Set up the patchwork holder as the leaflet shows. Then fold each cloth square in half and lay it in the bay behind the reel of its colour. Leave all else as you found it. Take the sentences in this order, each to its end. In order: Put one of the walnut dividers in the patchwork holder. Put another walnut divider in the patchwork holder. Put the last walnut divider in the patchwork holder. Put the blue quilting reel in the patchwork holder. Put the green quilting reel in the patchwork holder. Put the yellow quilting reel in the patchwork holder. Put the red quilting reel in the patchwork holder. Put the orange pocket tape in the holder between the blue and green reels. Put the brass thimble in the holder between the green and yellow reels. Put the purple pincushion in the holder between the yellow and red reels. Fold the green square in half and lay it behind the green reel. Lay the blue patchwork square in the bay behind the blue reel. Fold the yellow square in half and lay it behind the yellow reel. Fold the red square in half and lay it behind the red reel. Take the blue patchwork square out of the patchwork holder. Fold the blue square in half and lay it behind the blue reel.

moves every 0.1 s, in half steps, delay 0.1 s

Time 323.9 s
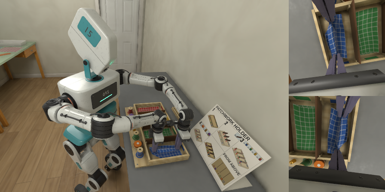C533 R527691396500600500516500401002e466606355 L563691402500600500483500599006e535614471

hold
hold
hold
R499496503 L501494502
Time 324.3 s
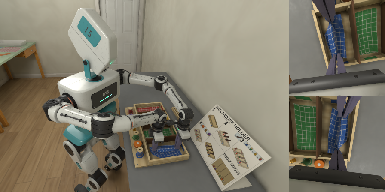C533 R526690396500600500517500401002e466605355 L563690402500600500483500599006e535614471

R500490504 L501488506
R499482507498498501500 L501482508497498499500e503482516
R500478509497498499500 L500478511
R500474509497498499500 L499474513497498499500
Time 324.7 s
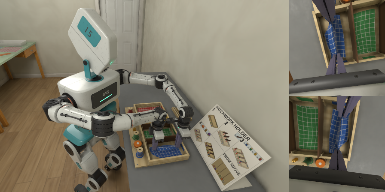C533 R526688397500600499517499402002e466604356 L563687403500600499483501598006e535612473

R500472509496498500500 L501472513497498499500
R498472510 L500472511496498500500
R498472510497498499500 L499474513
R500472509498498501500 L500472511497498499500
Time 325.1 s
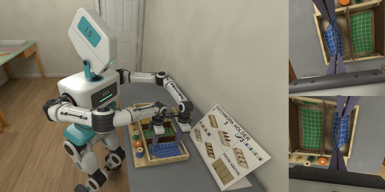C533 R526681399501600497518496402002e466601358 L563681406501600496481504598006e536609478

R501472506496498502500 L502472510
R500472504 L501470508498498501500
R500470504497498499500e497480508 L502468504
R501470502e494478505 L501468502499498498500
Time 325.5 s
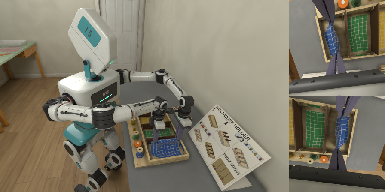C533 R527675400501600495520494402002e466598360 L563675408500600494480506598006e536606482

R500468500 L501470502
R502468499 L503470501
R502468499 L503468501498500501500
R500470500498498501500 L503468501e495480504
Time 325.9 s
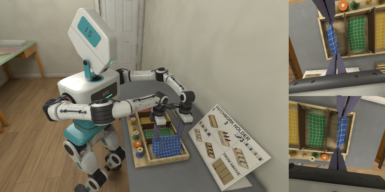C533 R527667401501600494520494402002e465593361 L563667408501600494479506598006e536603483

R500470500 L503468501
R500468500 L502470499499498498500
R502468499497500499500 L503470501
R502470499 L503468501
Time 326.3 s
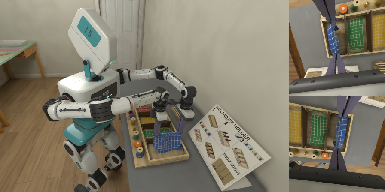C533 R527661401502600493521493402002e465591362 L564661408501600493479507597006e535599483

R500470500 L503470501497500499500
R500472500 L503472501
R500476500498498501500 L501476502
R500482500e498486510 L502482499
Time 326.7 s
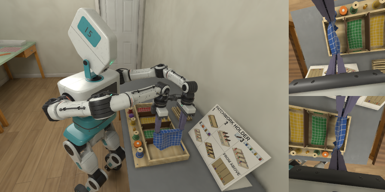C533 R528655401502600492521492403002e464588363 L564655409502600491479509597006e535597484

R500488500 L502488499
R500494500
hold
hold
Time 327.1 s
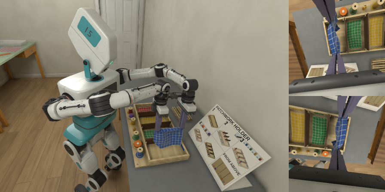C533 R528652401502600491522491403002e464586365 L564652409502600492479509597006e534596483

hold
hold
hold
hold
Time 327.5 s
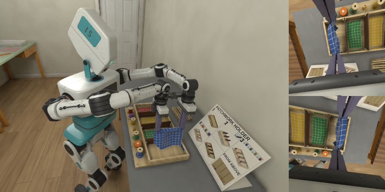C533 R528653401502600491522491403002e464586365 L564652409502600492479509597006e534596483

hold
hold
hold
hold
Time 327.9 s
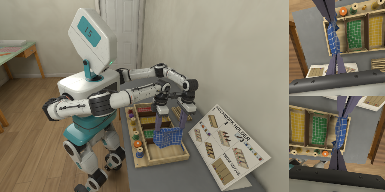C533 R528653401502600491522491403002e464586365 L564653409502600492479509597006e534596483

hold
hold
hold
hold
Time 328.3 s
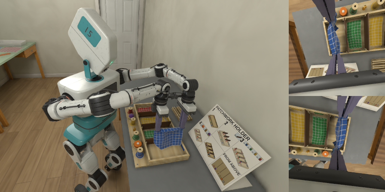C533 R528653401502600491522491403002e464586365 L564653409502600492479509597006e534596483

hold
hold
hold
R500476500 L500476500
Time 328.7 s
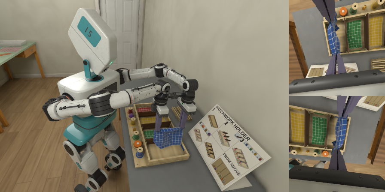C533 R528653401502600491522491403002e464586365 L564653409502600492479509597006e534596483

R500450500 L500450500
R498436501 L500436500
R496438506 L499438507e486468493
R490458537 L493456538e494474536
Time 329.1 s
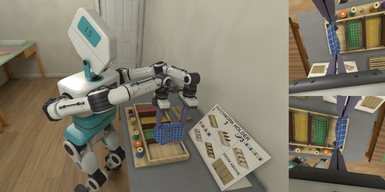C533 R528642401502600492522491403002e463583367 L564642409502600491479509597006e533593481

R485478559 L488478560e503488565
R498492514 L498494516
R513498446 L514500448
R521502405e490506463 L520504408
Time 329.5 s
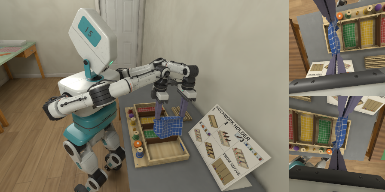C533 R527637406502600491522490403002e463581372 L563637414501600491478509597006e532589488

R517502416 L519502419
R501500488 L505500491
R488500556 L490500557
R481500590 L484498591e523492615
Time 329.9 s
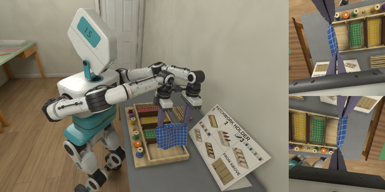C533 R529638396502600492521492403002e462582366 L565638404502600493479508597006e529590471

R482500578 L484498582e513494597
R496500511 L496500515e502498519
R510500445 L512502449
R516502418 L518502424
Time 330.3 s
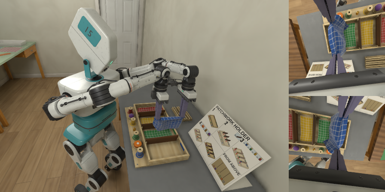C533 R527637406502600491522490403002e463580372 L563637413501600491479509597006e532589487

R515502432 L517500435
R505498482 L508498483
R495498522 L498498525
R492500536 L495498537
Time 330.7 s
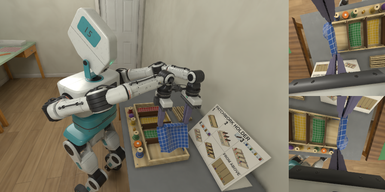C533 R529637397502600492522491403002e462582367 L565638405502600492479508597006e530590475

R493500527e499492513 L495500528
R494500511 L497500512
hold
R500500500
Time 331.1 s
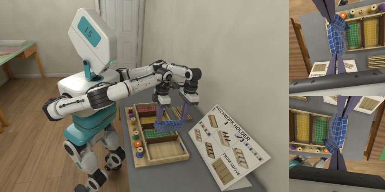C533 R528637400502600491522491403002e462581368 L564637409502600492479509597006e531590480

hold
hold
hold
hold
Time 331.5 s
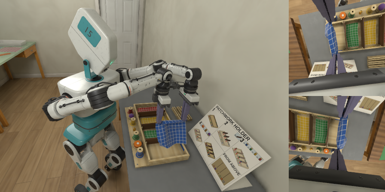C533 R528638401502600491522491403002e462581369 L564637409502600492479509597006e531590480

hold
hold
hold
hold
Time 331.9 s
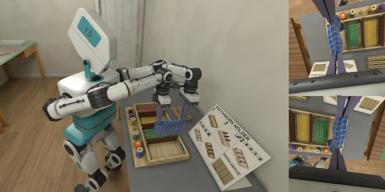C533 R528638401502600491522491403002e462581369 L564637409502600492479509597006e531590480

hold
hold
hold
hold
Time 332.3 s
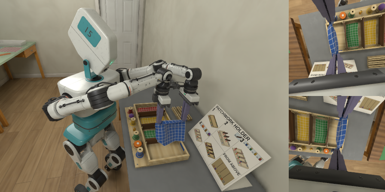C533 R528638401502600491522491403002e462581369 L564637409502600492479509597006e531590480

hold
hold
hold
hold
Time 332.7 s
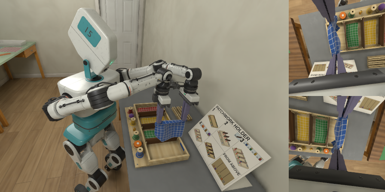C533 R528638401502600491522491403002e462581369 L564637409502600492479509597006e531590480

hold
hold
hold
hold
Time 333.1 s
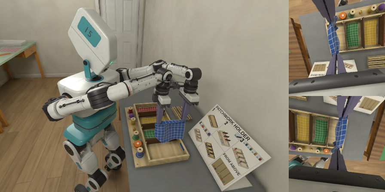C533 R528638401502600491522491403002e462581369 L564637409502600492479509597006e531590480

hold
hold
hold
hold
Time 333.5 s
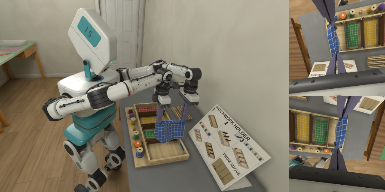C533 R528638401502600491522491403002e462581369 L564637409502600492479509597006e531590480

hold
hold
hold
hold
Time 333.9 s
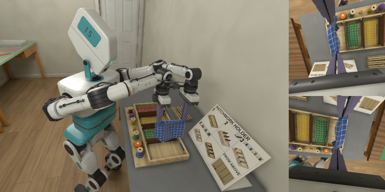C533 R528638401502600491522491403002e462581369 L564637409502600492479509597006e531590480

hold
hold
hold
hold
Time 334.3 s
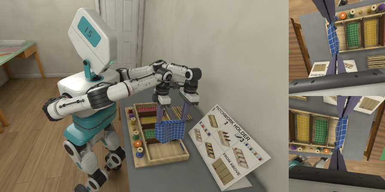C533 R528638401502600491522491403002e462581369 L564637409502600492479509597006e531590480

hold
hold
hold
hold
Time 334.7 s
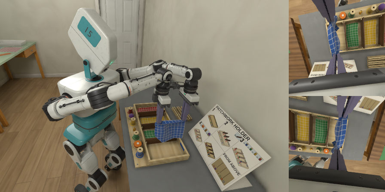C533 R528638401502600491522491403002e462581369 L564637409502600492479509597006e531590480

hold
hold
hold
B500500501
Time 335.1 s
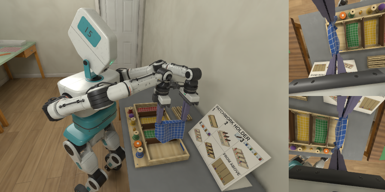C533 R528638401502600491522491403002e462581369 L564637409502600492479509597006e531590480

B500500505
B500500512
B500500521
L502500504 B500500528
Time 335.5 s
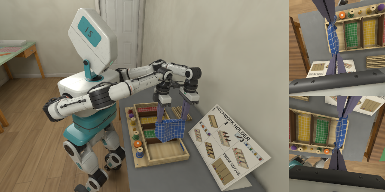C533 R529638403502600492524491403002e464581369 L565637412502600492476508597006e531590482

B500500535
R501500502 B500500541
B500500548
L501500502 B500500554
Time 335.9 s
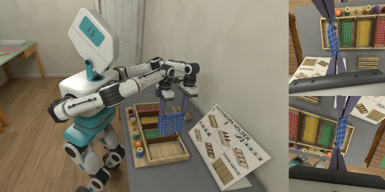C533 R534638416503600492535491407002e472581375 L568637430503600492465509593006e527590494

L501500502500498500500 B500500559
L501500502 B500500564
R498500501 B500500569
B500500573
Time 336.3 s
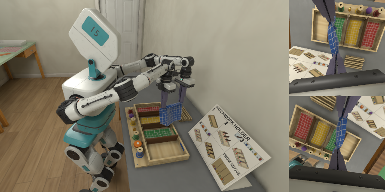C533 R538638438504600492552491415002e485581386 L570637458504600492448509585006e517590512

B500500576
L501500502 B500500578
B500500580
B500500581
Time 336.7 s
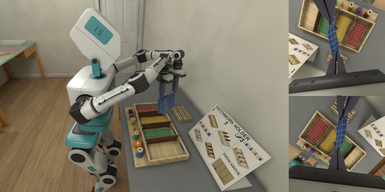C533 R537638467506600494570491429002e498581402 L563637494506600493429509570006e500590534

B500500582
B500500582
B500500581
B500500580
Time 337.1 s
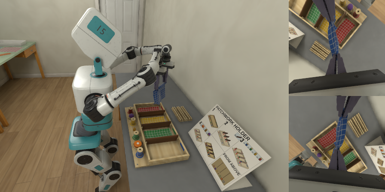C533 R529638496508600495586491449002e507581424 L548637528507600495414509550006e477590551

B500500578
B500500575
B500500571
B500500567
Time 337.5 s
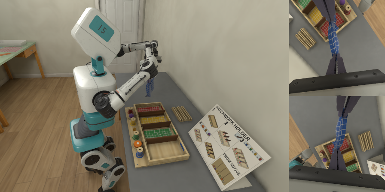C533 R515638521508600497595491471002e511581445 L526637557508600497404509528006e451590562

B500500562
B500500557
L502500499 B500500552
B500500546
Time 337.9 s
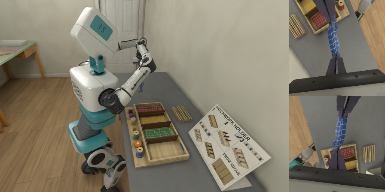C533 R500638537509600499599491489002e510581463 L504637575509600499401509510006e428590566

B500500539
B500500532
R502500499 L502500499 B500500525
B500500518
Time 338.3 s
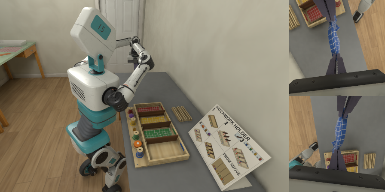C533 R490638546509600500600491501002e507581474 L489637583509600500400509499005e414590566

R504500498 L502500499 B500500510
hold
hold
R499500498
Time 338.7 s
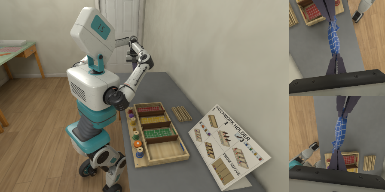C533 R488638548509600500600491503002e507581477 L486637585509600500400509496005e410590566

hold
hold
hold
R500500500 L500500500
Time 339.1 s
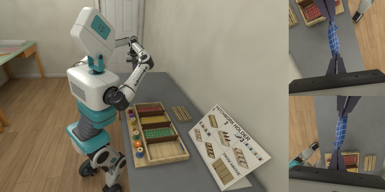C533 R488638547509600500600491503002e507581477 L486637585509600500400509496005e410590566

hold
hold
hold
hold
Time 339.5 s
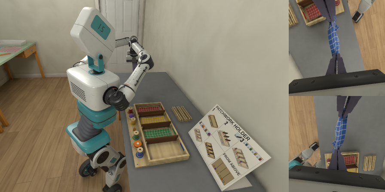C533 R488638548509600500600491503002e507581477 L486637585509600500400509496005e410590566

hold
hold
hold
hold
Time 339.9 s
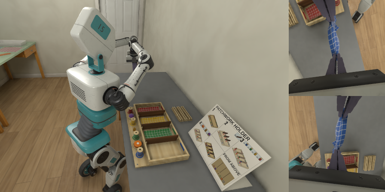C533 R488638548509600500600491503002e507581477 L486637585509600500400509496005e410590566

hold
hold
hold
hold
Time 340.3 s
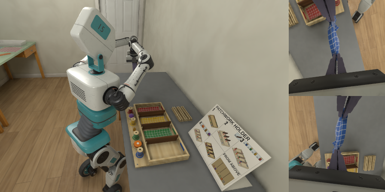C533 R488638548509600500600491503002e507581477 L486637585509600500400509496005e410590566

hold
R495504498500498500500 L493504499
R488508497 L486510498500498500500
R480512496500498500500 L476514495
R473516494500496500500 L470518496500496500500
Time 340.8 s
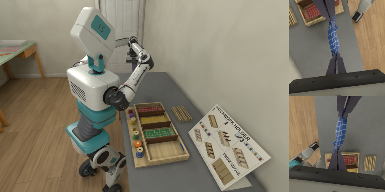C533 R486638547509600500600491504002e507581477 L485638584509600500400509496005e408590567

R470520492 L466520493500496500500
R468522492500496500500 L464520492500496500500
R468522492 L464520494500496500500
R468522492498496501500 L464522494
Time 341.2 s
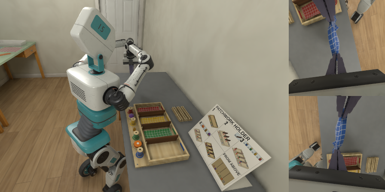C533 R480643546509600501599491507002e507582478 L478643583509600501401509493005e399592570

R468522492498494501500 L462522493500496500500
R468522492 L462522493500496500500
R468520492500496500500 L464522492499496503500e462504504
R470522492500496500500 L466522493499496503500
